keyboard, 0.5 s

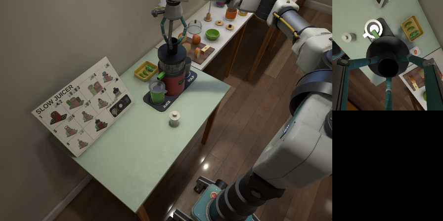R 28 670 853, 0 100 0, 21 0 98, 47, tips 0 -29 198, 27 15 199, -24 18 199. Base. Camera 990, 0 82 57, 100 0 0

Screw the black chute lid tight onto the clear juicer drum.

> z8 thumb 0 -29 7 index 47 13 15 middle -36 28 14
